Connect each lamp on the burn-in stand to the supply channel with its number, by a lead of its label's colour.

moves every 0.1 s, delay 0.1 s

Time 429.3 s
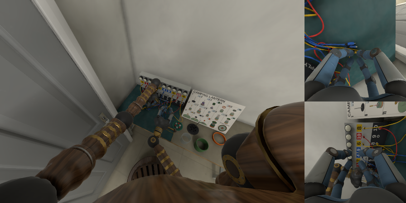C554 R534681360543500590436571530035t500473679i528500679m500528679r472500679e562666211 L490717397474596488486484402019t500520679i520500679m500481679r481500679e459637314 E490554

hold
L499499499
R500499499 L498499499
hold
hold
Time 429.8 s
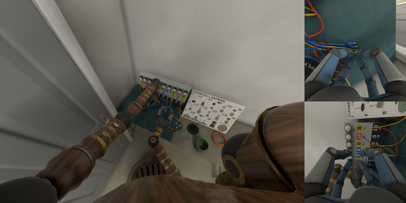C554 R534681360543500590436571530035t500473679i528500679m500528679r472500679e562666211 L490717397474596488486484402019t500520679i520500679m500481679r481500679e459637314 E490554

hold
L500503495498500500500
L501508490496500501500
L502513486495499503500
L503516483494499503500
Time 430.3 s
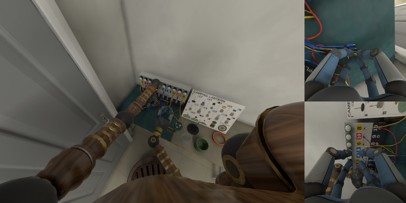C554 R534681360543500590436571530035t500473679i528500679m500528679r472500679e562666211 L490719395473595485486481403019t500520679i520500679m500481679r481500679e460637315 E490554

L502516485495499502500
L501514489497499501500
L499509495
L497505500500500500500
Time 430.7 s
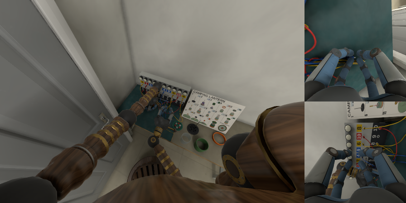C554 R534681360543500590436571530035t500473679i528500679m500528679r472500679e562666211 L491727389470593478489473404019t500520679i520500679m500481679r481500679e465634316 E490554

L497503501m500498500
L497503501
L498503499m500494502
Lm500492504
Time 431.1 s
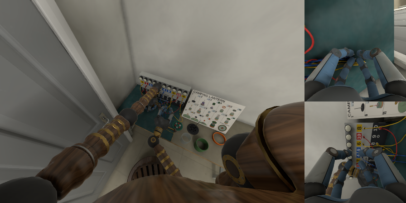C554 R534681360543500590436571530035t500473679i528500679m500528679r472500679e562666211 L490728390470593478489473404014t500520679i520500679m500486676r481500679e466632317 E490554

Lt500498500i496500500m500495504r503500500
Lt500495500i494500500m500498504r505500500
Li494500499m500499503r506500499
Lt500495500i493500499m500500503r506500500
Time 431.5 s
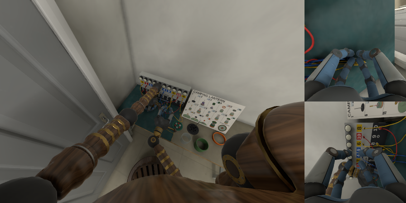C554 R534681360543500590436571530035t500473679i528500679m500528679r472500679e562666211 L490728390470593478489474404010t500517679i518500680m500487676r483500679e466632317 E490554

Lt500495500i493499499m501501502r505500500
Lt500495500i499499499m501497502r506500500
L498502497t500495500r508500499
Lt500494499
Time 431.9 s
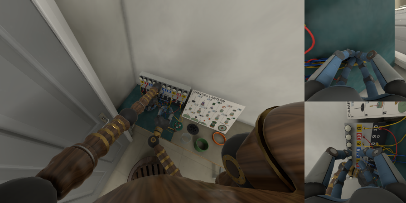C554 R534681360543500590436571530035t500473679i528500679m500528679r472500679e562666211 L490728390470593478489474404004t500512679i515502680m498489678r487500681e466632317 E490554

Lt500497498i492498497m501502499r507500496
Lt500497497i491498497m501504499r508500495
Lr508500495
Li492498496m502503499
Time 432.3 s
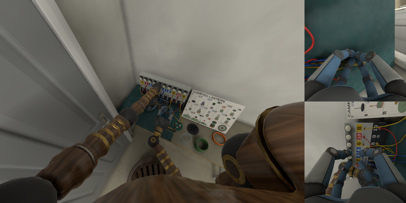C554 R534681360543500590436571530035t500473679i528500679m500528679r472500679e562666211 L490729390470593478489474404002t500511679i515502680m498489678r488500681e466632317 E490554

hold
Lr507500495
L499499499
hold
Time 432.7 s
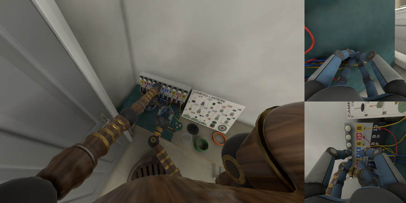C554 R534681360543500590436571530035t500473679i528500679m500528679r472500679e562666211 L490729390470593478489474404002t500511679i514502680m498489678r488501681e466632317 E490554

hold
hold
hold
Lt500497498m503502498
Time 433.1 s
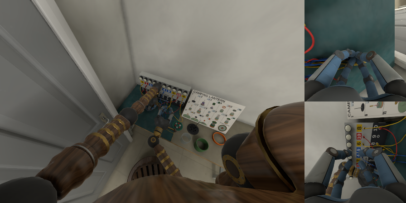C554 R534681360543500590436571530035t500473679i528500679m500528679r472500679e562666211 L490728390470593478489473404002t500511679i514502680m498489678r488501680e467632317 E490554

hold
hold
hold
Lt500499499i494498497m503502499r505501497
